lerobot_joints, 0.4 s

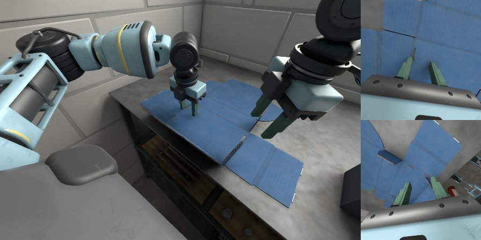R joints 149 10 -96 86 116 -83 125, 494 36 122, 2 14 -99, -77 -63 -10, 51. L joints 136 52 -97 107 91 -85 49, 540 261 16, 16 -1 -99, -10 -100 0, 44. Torso joints 297. Base. Head 37 44. Camera 211 49 341, 57 43 -70, 61 -80 0
{"right_j1.pos": 149.1, "right_j2.pos": 10.0, "right_j3.pos": -95.6, "right_j4.pos": 85.8, "right_j5.pos": 115.6, "right_j6.pos": -83.0, "right_j7.pos": 125.0, "right_grip.pos": 46, "left_j1.pos": 135.7, "left_j2.pos": 52.1, "left_j3.pos": -96.7, "left_j4.pos": 106.7, "left_j5.pos": 90.8, "left_j6.pos": -84.6, "left_j7.pos": 48.8, "left_grip.pos": 40, "t1.pos": 297.2, "forward.pos": 0.0, "left.pos": 0.0, "turn_left.pos": 0.0, "pan.pos": 37.3, "tilt.pos": 44.3}

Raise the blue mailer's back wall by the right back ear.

{"right_j1.pos": 147.5, "right_j2.pos": 3.3, "right_j3.pos": -100.3, "right_j4.pos": 67.6, "right_j5.pos": 118.6, "right_j6.pos": -83.9, "right_j7.pos": 142.9, "right_grip.pos": 100, "left_j1.pos": 134.3, "left_j2.pos": 52.1, "left_j3.pos": -97.6, "left_j4.pos": 106.6, "left_j5.pos": 90.2, "left_j6.pos": -83.6, "left_j7.pos": 48.2, "left_grip.pos": 40, "t1.pos": 297.0, "forward.pos": -0.1, "left.pos": 0.0, "turn_left.pos": 0.0, "pan.pos": 37.3, "tilt.pos": 44.3}
